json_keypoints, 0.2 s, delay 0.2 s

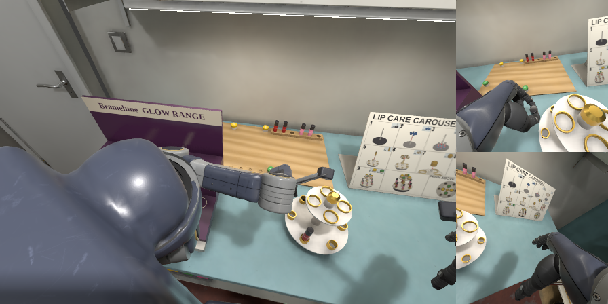R 479 -116 256, 0 0 -100, 100 0 0, 96, tips 15 -12 123, 21 106 124, 4 106 125, -13 107 122, -28 104 102. L 448 197 160, 39 -27 -88, -57 -82 0, 5, tips 15 -32 124, 16 -61 125, 7 -45 63, -10 -43 56, -22 -42 51. Base. Head 51 46. Camera 85 64 665, 44 54 -72, 77 -63 0
{"right": {"points": [479.4, -115.4, 376.0, 421.1, -115.7, 256.1, 537.1, -115.7, 255.8], "thumb": [15.0, -12.0, 123.1], "index": [21.1, 105.6, 124.2], "middle": [4.0, 106.3, 125.3], "ring": [-12.5, 106.7, 121.6], "little": [-28.1, 104.4, 102.2]}, "left": {"points": [401.2, 228.4, 266.2, 440.5, 186.2, 160.2, 454.9, 207.0, 160.3], "thumb": [15.4, -32.4, 124.1], "index": [15.8, -61.0, 125.0], "middle": [6.9, -44.5, 63.2], "ring": [-9.8, -42.9, 56.1], "little": [-21.7, -41.8, 50.7]}, "base": [0.0, 0.0, 0.000], "head": [0.883, 0.797]}

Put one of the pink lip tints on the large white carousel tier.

{"right": {"points": [479.3, -115.2, 376.2, 421.0, -115.7, 256.3, 537.0, -115.7, 256.1], "thumb": [14.9, -12.0, 123.1]}, "left": {"points": [393.8, 198.5, 246.0, 434.2, 158.3, 139.9, 445.6, 174.7, 139.9], "thumb": [16.1, -43.8, 120.4], "index": [17.4, -49.9, 121.6], "middle": [6.8, -44.0, 63.8], "ring": [-10.1, -42.4, 55.9], "little": [-21.2, -41.4, 51.0]}, "base": [-0.1, -0.1, 0.000]}
